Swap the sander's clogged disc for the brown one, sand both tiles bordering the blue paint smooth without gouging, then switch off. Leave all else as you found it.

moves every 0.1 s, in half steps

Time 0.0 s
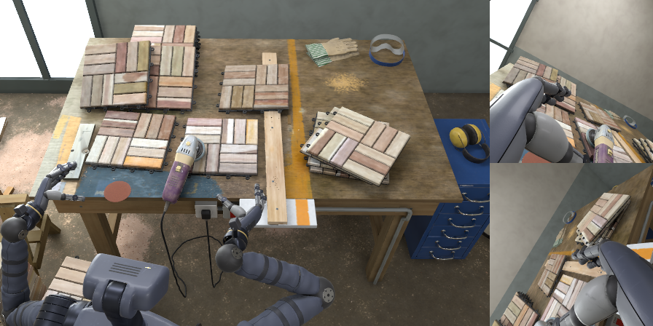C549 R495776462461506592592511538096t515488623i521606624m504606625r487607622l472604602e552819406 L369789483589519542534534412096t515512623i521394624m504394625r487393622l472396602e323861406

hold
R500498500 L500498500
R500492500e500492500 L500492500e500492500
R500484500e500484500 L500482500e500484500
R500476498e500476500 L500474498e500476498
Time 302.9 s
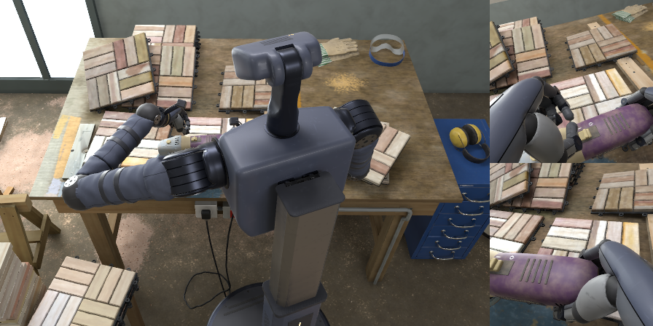C549 R478810539432573493503513599038t513513627i519574626m503559626r488558622l473561609e588789501 L452786538547588503506500400000t518463606i519444608m506456574r490460566l479461560e392750441

hold
hold
hold
hold
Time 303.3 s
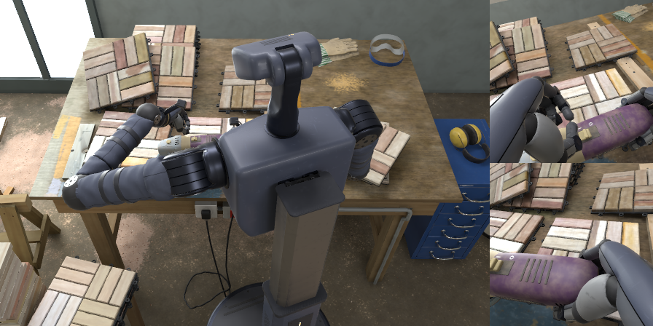C549 R478810539432573493503513599038t513513627i519574626m503559626r488558622l473561609e588789501 L452786538547588503506500400000t518463606i519444608m506456574r490460566l479461560e392750441

hold
L497528492506498497500
L493556487511498493500
R502490498497500510500 L497556490509498495500
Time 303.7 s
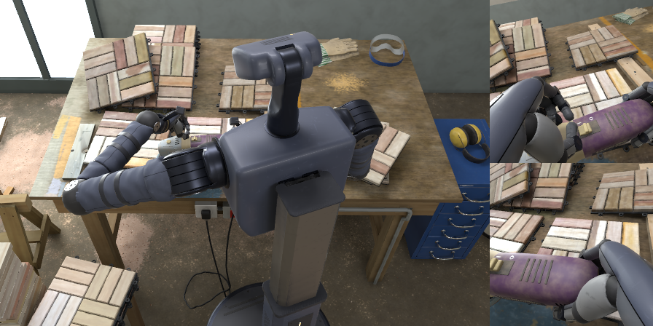C549 R478810539432573493503513599038t513513627i519574626m503559626r488558622l473561609e588789501 L451792537549587506507504400000t518463606i519444608m506456574r490460566l479461560e393752437

R502490498495500511500 L500538496
L508524499
L514512502500500500500
R504492498499500510500 L522502501
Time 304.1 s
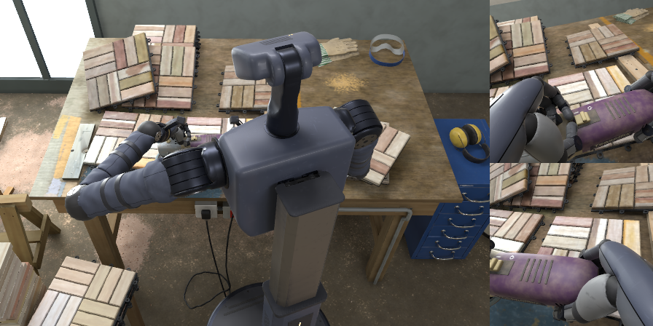C549 R478810539432572491504515599038t513513627i519574626m503559626r488558622l473561609e588789501 L452798537550586508507505400000t518463606i519444607m506456574r490460566l479461560e394755436

R502490496499500512500 L526498499
L530496498
Rt504521498i501479494m501487494 L526498499
L522498499
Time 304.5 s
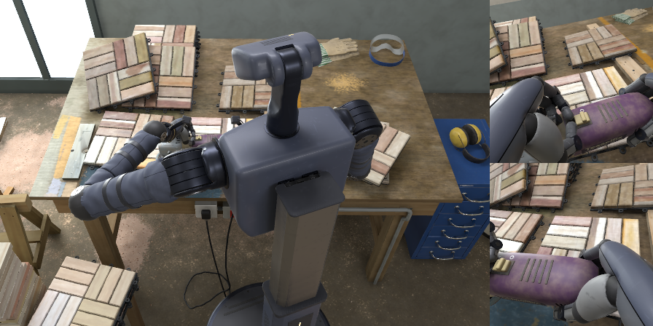C549 R479810539431572491504516599038t513513627i519574626m503559626r488558622l472560609e589789501 L456798538550586508508505400000t518462605i519444607m506456574r490460566l479461560e396757438

Rt503521498 L517496496
R495488495 L503484494t500498499i500503499m500500499r500500499l500500499
L493470493t500495498i501506498m500500497r500500497l500500497
L491450495t501493496i502507496
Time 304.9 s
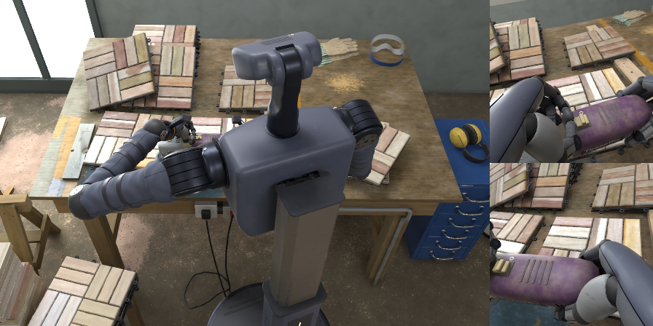C549 R478810539430571491503516599038t512513627i519573625m503558625r488558622l472560609e588789501 L456795537550586508507505400000t518460605i519446607m506456573r490460565l479461559e395755438

L491438493t500502501i500498501m500500501r500500501l500500501
R504490500499500508500 L495430495t500503502l500500502
L496434496e485468504
L499460494l500500501
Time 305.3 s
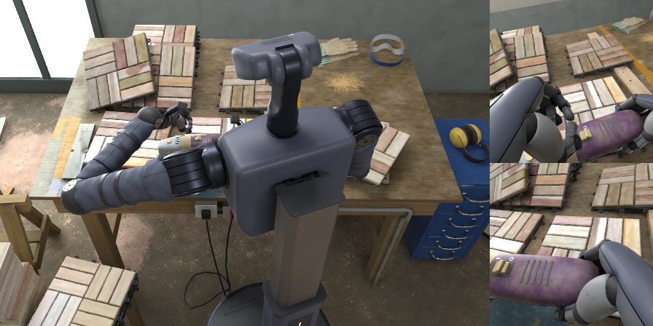C549 R478810539431572491504516599038t512513627i519573625m503558625r488558622l472560609e588789501 L454781537550586508507505400000t518462606i519444607m506456574r490460566l479461559e392749438

L500486496
hold
hold
hold
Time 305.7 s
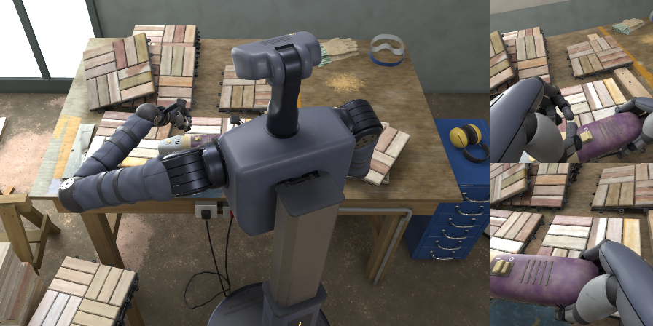C549 R478810539431572491504516599038t512513627i519573625m503558625r488558622l472560609e588789501 L454780536550586508507505400000t518462606i519444608m506456574r490460566l479461560e391748438

hold
hold
R502490498499500512500
hold
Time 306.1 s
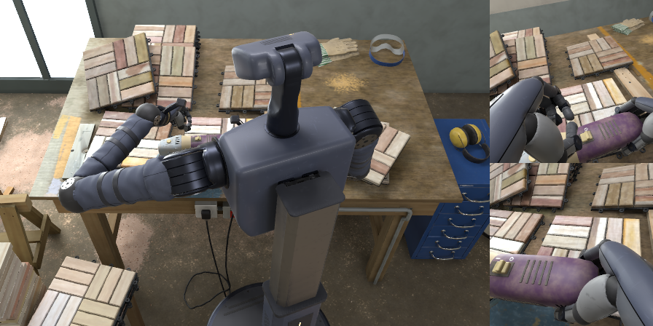C549 R478810539431571491504516599038t512513627i519573625m503558625r488558622l472560609e588789501 L454780536550586508507505400000t518462606i519444608m506456574r490460566l479461560e391748438

hold
hold
hold
hold
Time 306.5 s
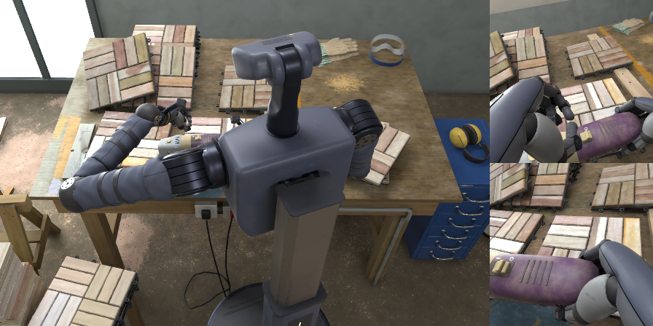C549 R478810539430571491504517599038t512513627i519573625m503558625r488558622l472560609e588789501 L454780536550586508507505400000t518462606i519444608m506456574r490460566l479461560e391748438

hold
hold
hold
hold
Lt500503504i499497503m500500503r500500501
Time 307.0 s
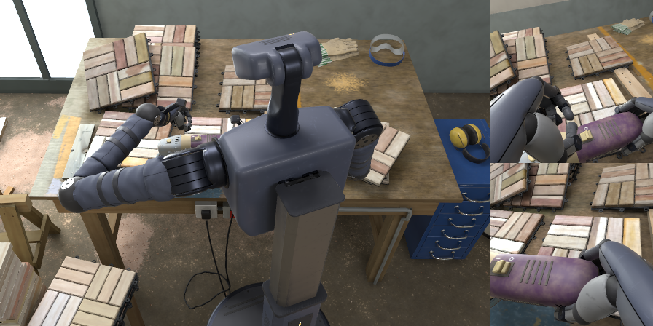C549 R478810539430571491504517599038t512513627i519573625m503558625r488558622l472560609e588789501 L454780536550586508507505400000t518462606i519444608m506456574r490460566l479461560e391748438

Lt500515513i498482515m499497520r499502510l500500502
Lt500534518i499463518m497475542r498492536l501500523
Lt500542513i502457512m496451546r495459554l497479545
Lt500535505i504471503m499442531r498435544l492446543
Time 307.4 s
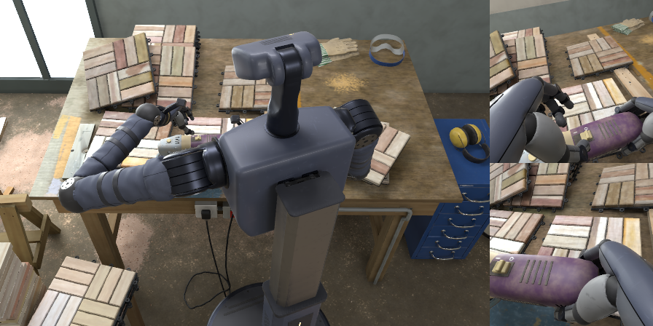C549 R478810539430571491504517599038t512513627i519573625m503558625r488558622l472560609e588789501 L454780536550586508507505400054t518492624i517409626m504436615r489454602l480462583e391748438

Lt497520499m500464510r498441520l492440523
Li502495498m501481500r502473502l496454499
Lm500493499r501489498l500482494
Ll500492496
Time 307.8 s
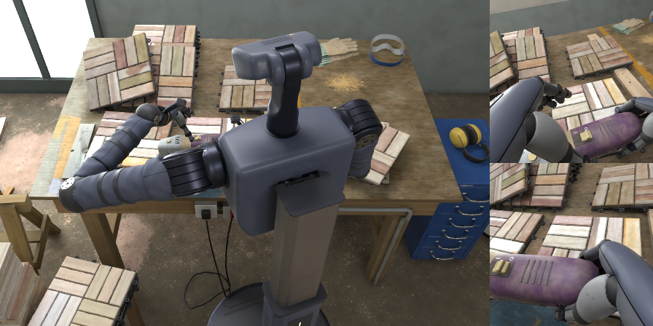C549 R478810539430571491504517599038t512513627i519573625m503558625r488558622l472560609e588789501 L454780536550586508507505400096t515512623i521398625m504396625r488398623l472399604e391748438

Lt500501500l500496498
Li500496499
Lt500498501i500498500m500502500r500502500l500501501
L500502498499500506500
